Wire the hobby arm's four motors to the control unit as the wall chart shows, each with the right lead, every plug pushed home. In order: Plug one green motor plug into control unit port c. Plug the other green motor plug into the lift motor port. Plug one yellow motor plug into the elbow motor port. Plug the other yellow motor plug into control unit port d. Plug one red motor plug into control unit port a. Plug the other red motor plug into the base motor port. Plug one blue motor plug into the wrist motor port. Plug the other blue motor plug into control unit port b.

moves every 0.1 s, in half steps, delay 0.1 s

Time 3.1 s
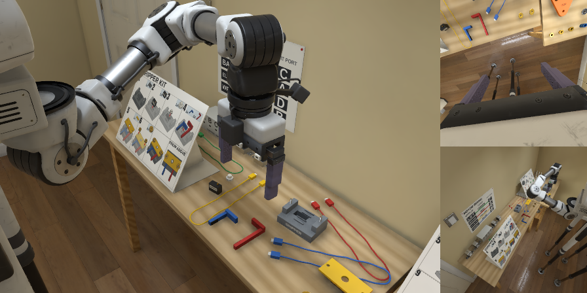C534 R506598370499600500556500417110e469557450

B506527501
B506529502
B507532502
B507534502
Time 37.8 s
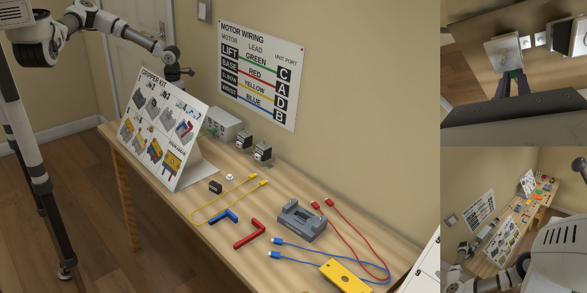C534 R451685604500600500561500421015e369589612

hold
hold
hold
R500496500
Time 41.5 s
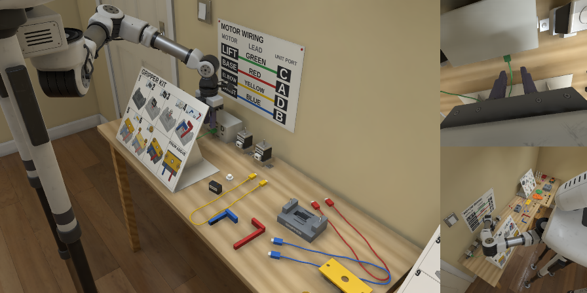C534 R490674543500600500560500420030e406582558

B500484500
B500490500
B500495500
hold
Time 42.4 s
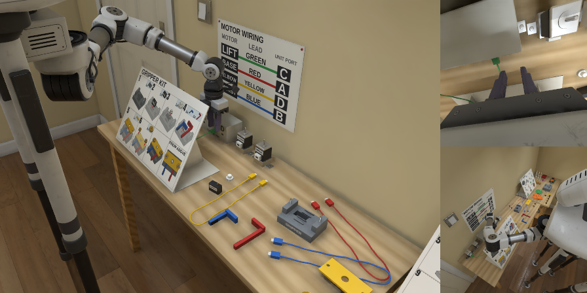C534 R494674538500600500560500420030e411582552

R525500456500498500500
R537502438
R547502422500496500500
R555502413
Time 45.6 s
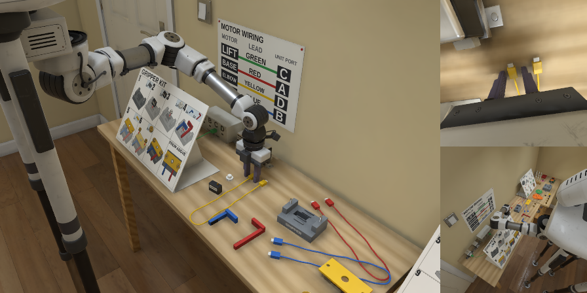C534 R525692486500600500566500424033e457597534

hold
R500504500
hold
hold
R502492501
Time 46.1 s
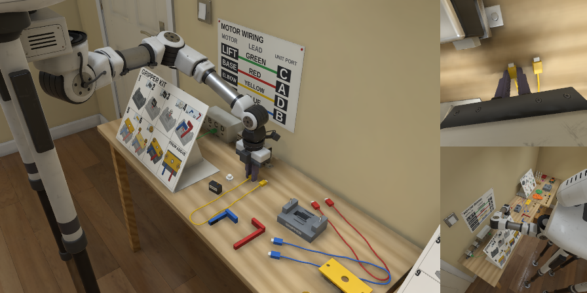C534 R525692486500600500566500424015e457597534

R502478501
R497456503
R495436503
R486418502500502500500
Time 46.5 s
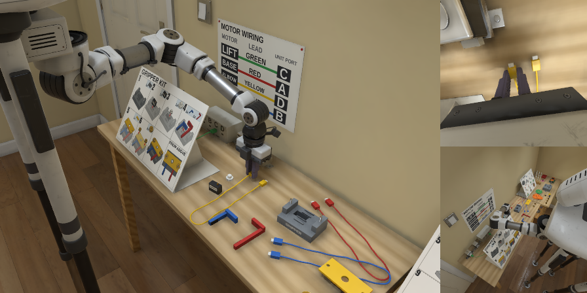C534 R524687486500600500566500424015e457594535

R473410501
R463406498
R457408499499502502500
R459416503
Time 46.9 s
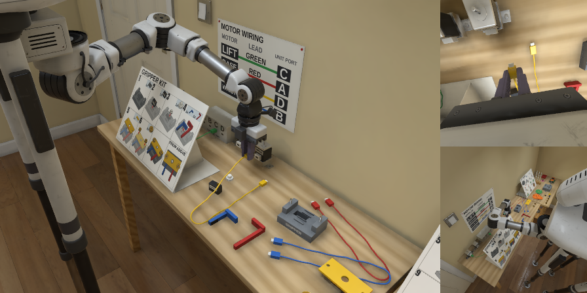C534 R519668486500600500565500424015e450582538

R466428514
R481448533500502500500
R497470552
R512494571499502502500
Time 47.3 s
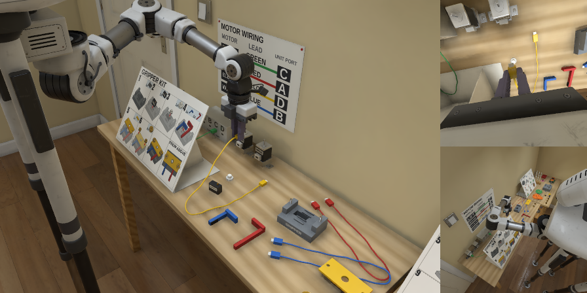C534 R512652489500600500564500423015e441573542

R520516583
R516534582502502501500
R505546573
R490562561501502498500
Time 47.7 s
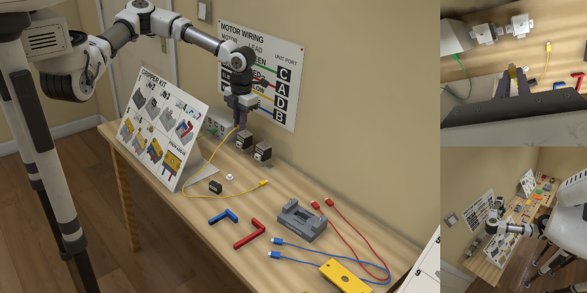C534 R515654506499600499562500422015e436576545

R478574549
R473580540500502500500
R475580531
R480570522501502498500
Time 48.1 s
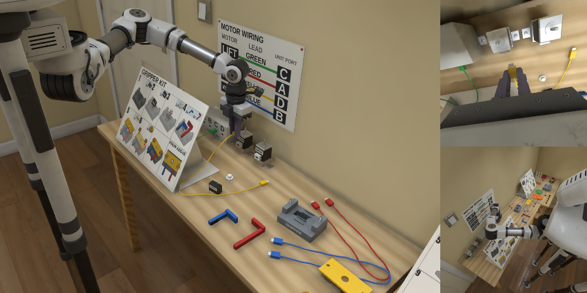C534 R511670518500600499561500421015e431584548

R487558513
R493538505
R497522500
R500510500
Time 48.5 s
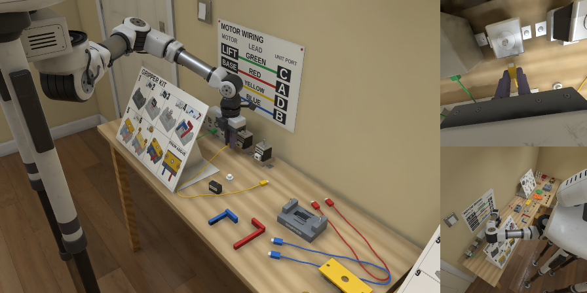C534 R508683521500600500561500421015e429590549

hold
hold
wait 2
R505498497
R511500496
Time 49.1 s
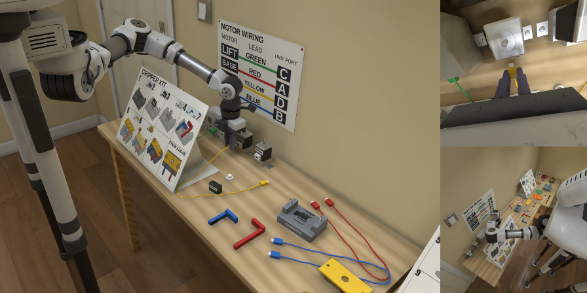C534 R508684521500600500561500421015e429591549

R511502499
R509504502
R508506506
R508506506
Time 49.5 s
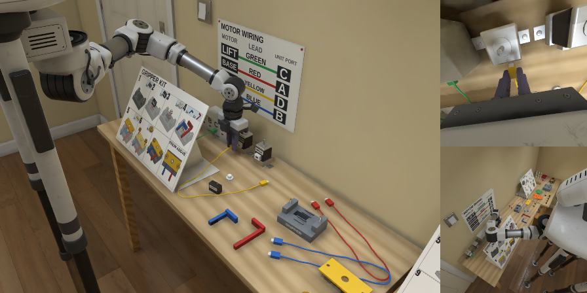C534 R510684521500600500561500421015e431592548

R508504506
R509500508
R514500511502500501500
R519500515
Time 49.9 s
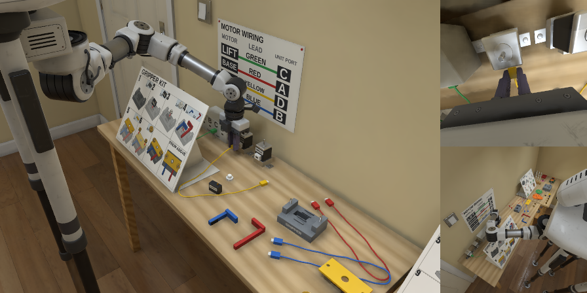C534 R511685522500600499561500421015e432592548

R517500514501500498500
hold
hold
R505500504
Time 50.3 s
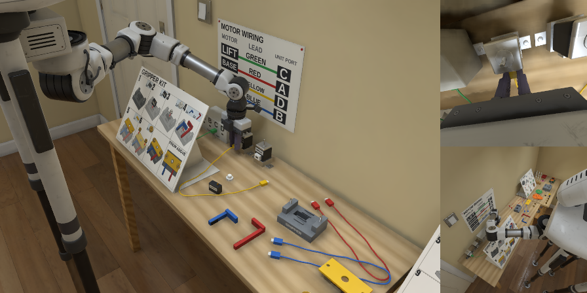C534 R512685522498600499561500421015e433593547

R498500499
R497500497
hold
hold
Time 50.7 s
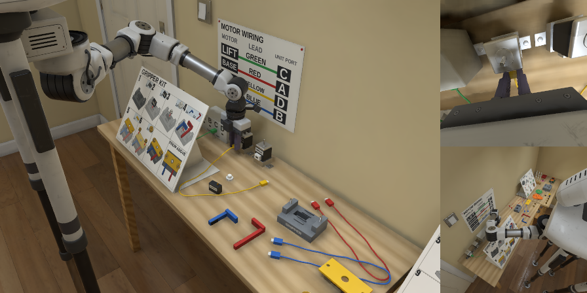C534 R512685522500600500561500421015e433592548

R500500500500500500500
hold
hold
hold
R498500499500500500515
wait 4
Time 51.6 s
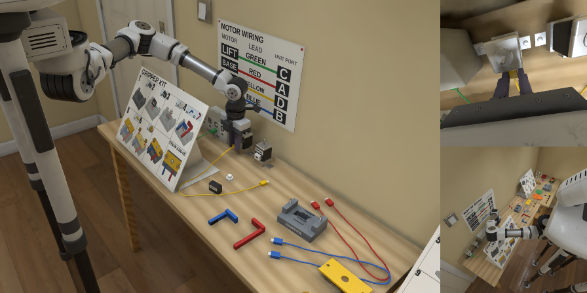C534 R512685522500600500561500421026e433592548

hold
R500494500
R500484500
R499474494
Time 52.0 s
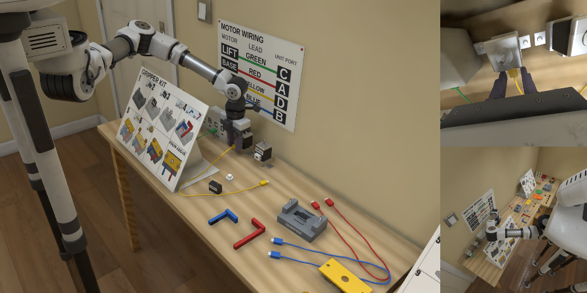C534 R512684522500600500561500421030e432592548

R502464478499502502500
R507462459499504502500
R515470437500506500500
R524482422500506500500
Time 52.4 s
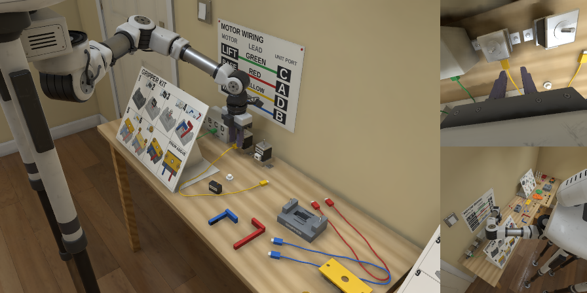C534 R513677516500600500559500419030e433588547

R537492412500508500500
R548498408500508500500
R554504407500508500500
R554510410500510500500
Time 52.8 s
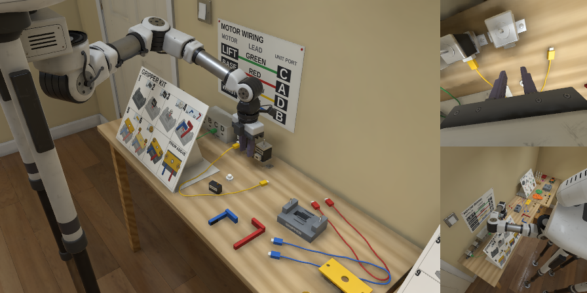C534 R522675496500600500554500416030e446588541

R548520418500508500500
R537528432500506500500
R524534450498504499500
R515532471
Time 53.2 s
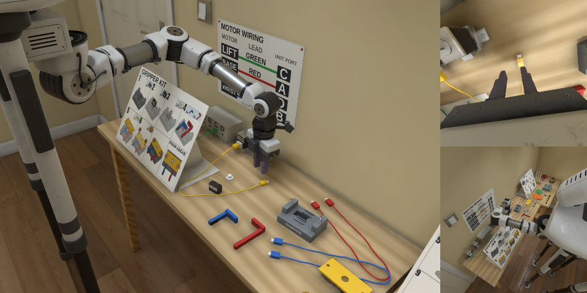C534 R531680480499600500550501413030e462592531

R507526488501502498500
R503518497
hold
hold
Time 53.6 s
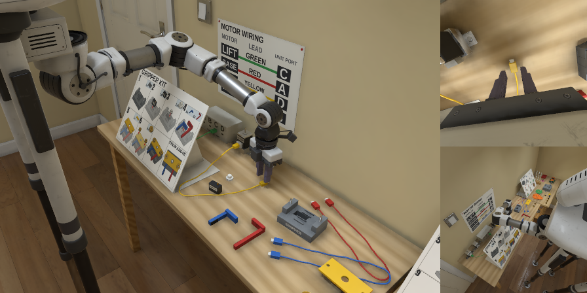C534 R533685477500600501549501413030e465596528

hold
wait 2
R498508499
R497518497
R498528499
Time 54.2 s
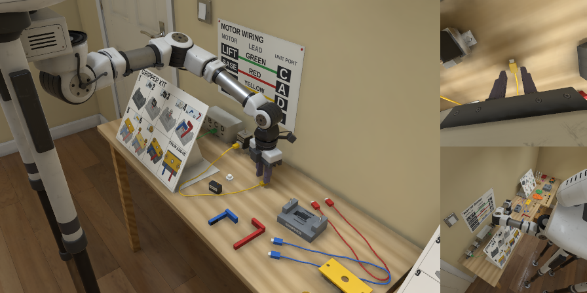C534 R533686477500600500549501413030e465596528

R500530497498498499500
R500524497
R500516500500500500500
R500508500
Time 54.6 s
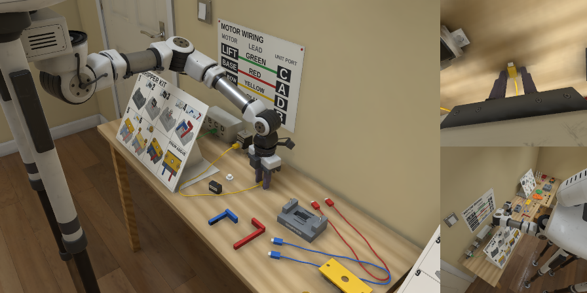C534 R533692477500600500550500413030e465599527

R500504500
R500504500500500500470
hold
hold
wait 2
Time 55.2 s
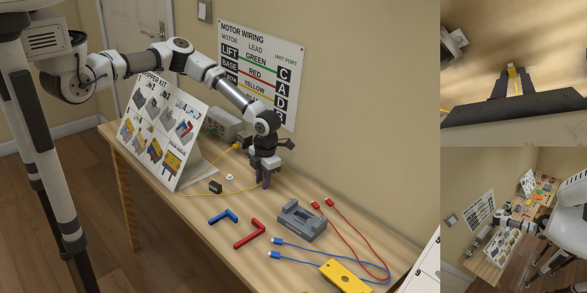C534 R533692477500600500549500413018e465600527

hold
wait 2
R499494502
R499480502
R497456500500498500500
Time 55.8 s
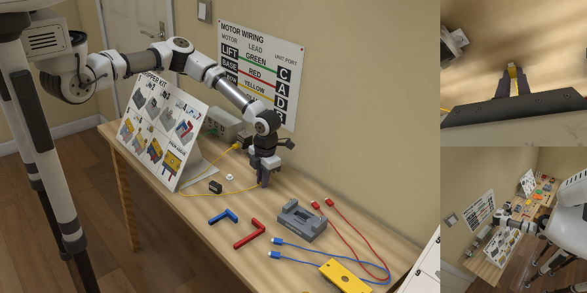C534 R532691477500600500549500413015e465600527

R490436500
R480420499500498500500
R467414499500496500500
R454412499499496502500
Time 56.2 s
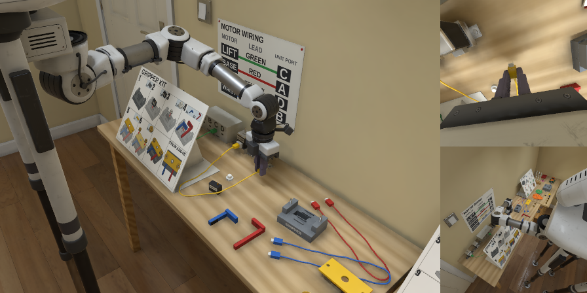C534 R529676477501600500551500414015e463592530

R446416500
R446420503499498502500
R448426510499496502500
R460444527
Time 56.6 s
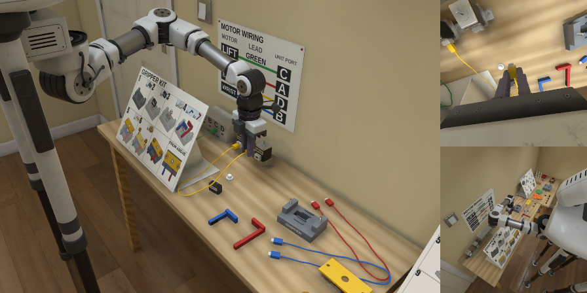C534 R518658477500600500553500415015e454580536

R475462547502496501500
R495482570
R505500586499498502500
R510510596499496502500
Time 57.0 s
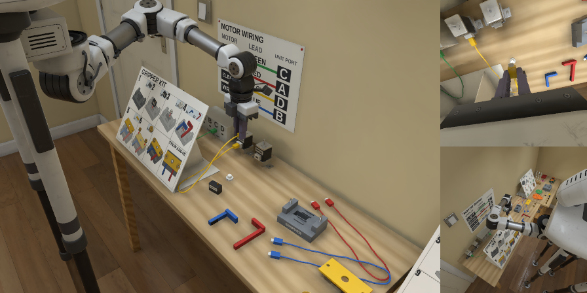C534 R514651489500600500554500416015e443574541

R508516599
R497524593501498498500
R485532588501496498500
R472540583
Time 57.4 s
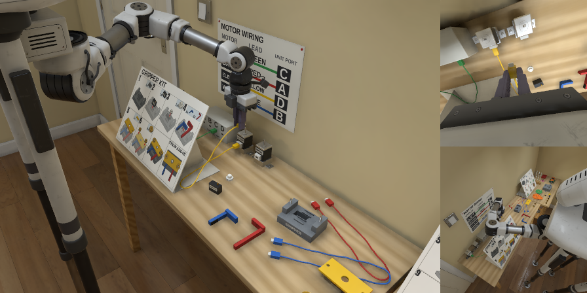C534 R514655510500600499557500417015e434577546

R460548575502498501500
R455546569502498501500
R453542565500496500500
R450540560
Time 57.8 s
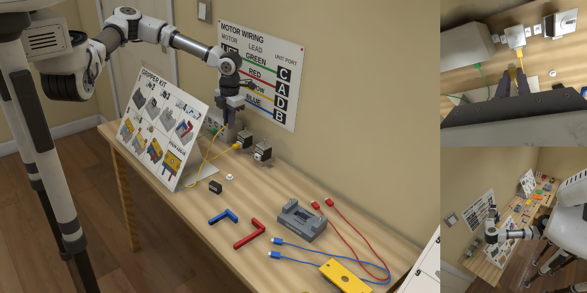C534 R505665526500600500558500419015e423581550

R451540555500498500500
R456542545500498500500
R464548535
R478550521502498501500
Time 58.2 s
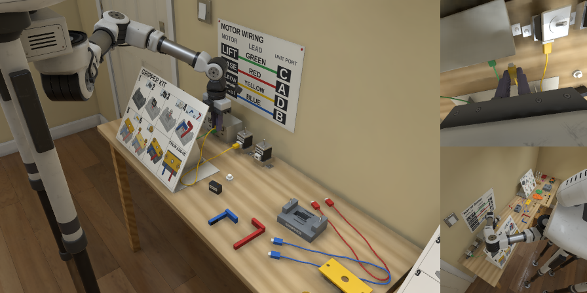C534 R495674537500600499560500420015e412585552

R488544511
R496532502
R499520502
R500510500
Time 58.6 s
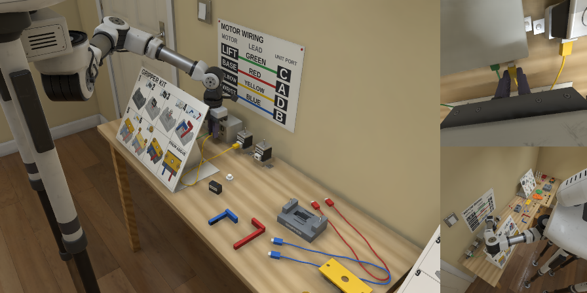C534 R493683539499600500561500420015e410590553

hold
hold
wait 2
R508500499498500499500
R517500498
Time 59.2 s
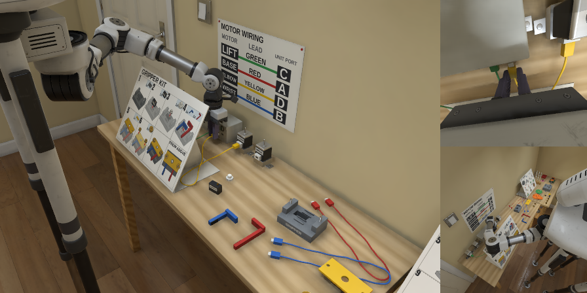C534 R493684539499600500561500421015e411591553

R514502501
R509504505
R508506506
R508506506
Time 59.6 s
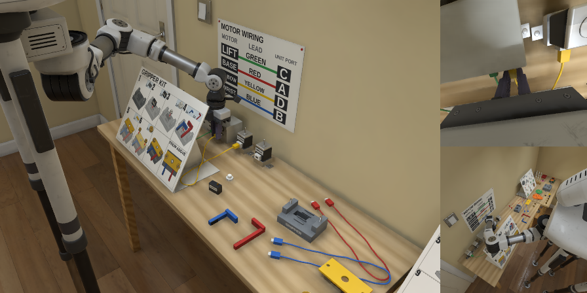C534 R496684540500600499561500421015e413592552

R508504506
R509500508501500498500
R512500510
R517500514
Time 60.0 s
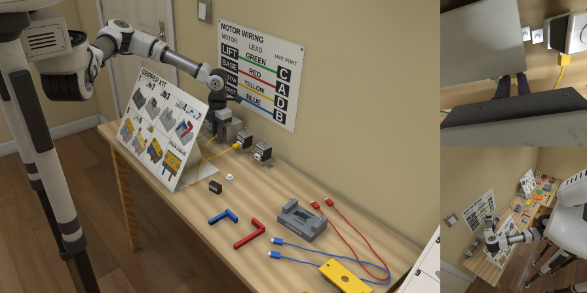C534 R497685541499600499561500421015e414593552

R517500514
hold
hold
R503500503
R497500500
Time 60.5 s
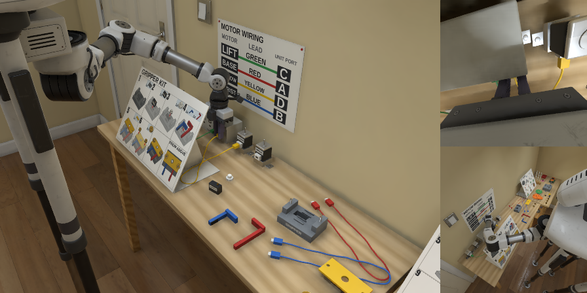C534 R498685541499600499561500420015e415593552

R496500499e490502502
Re494506501
hold
hold
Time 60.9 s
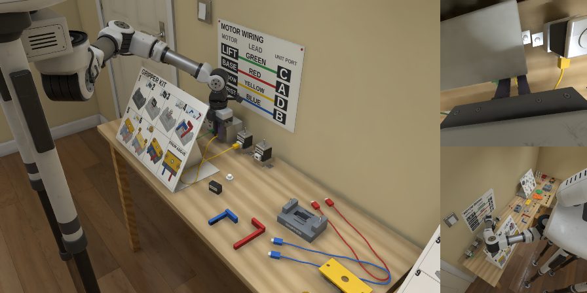C534 R498685541501600500561499420015e414593552

hold
R497500497500500500515
hold
hold
hold
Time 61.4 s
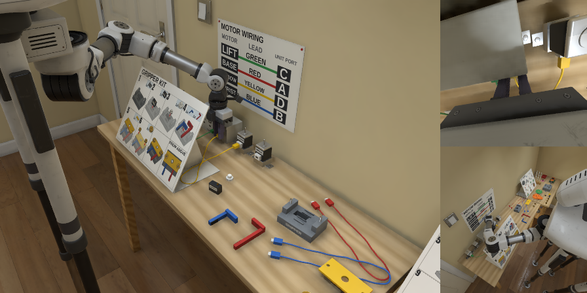C534 R498685541501600500561499420025e414593552

hold
hold
R500494500
R500484500
R499474494502498501500
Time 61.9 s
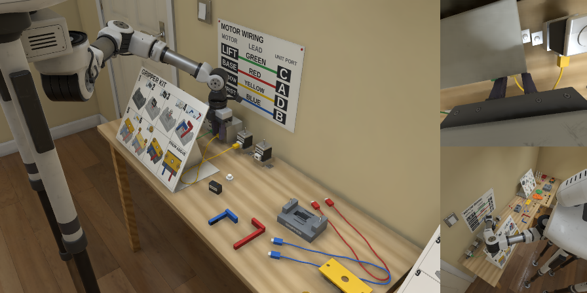C534 R497684541501600500561499420030e414593552

R502464481502494501500
R509462463500488500500
R515470446498482499500
R525480430499476502500
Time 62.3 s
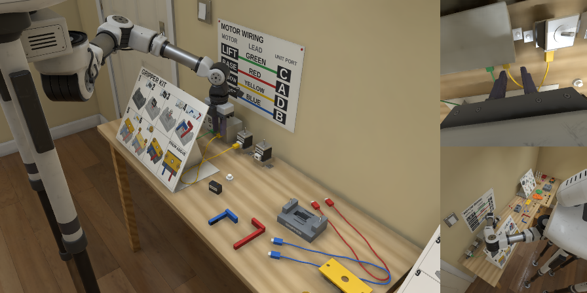C534 R499677535500600500566500425030e414589552

R540490422499472502500
R554498420500472500500
R564502423500470500500
R570500426500470500500
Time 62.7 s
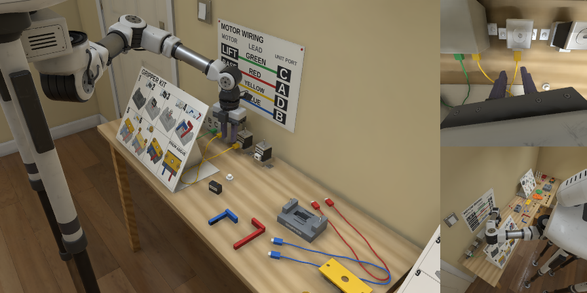C534 R508675518500600500580500440030e426588550

R573500428500470500500
R574500431500470497500
R574500431500470497500
R574500431500470500500
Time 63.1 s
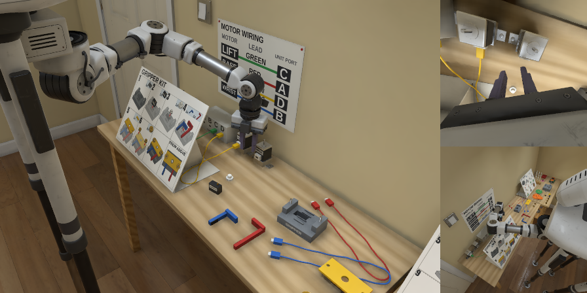C534 R524675503500600500592500460030e445591542

R574500431500470500500
R574500431501470498500
R574500431501470498500
R576500431500470497500
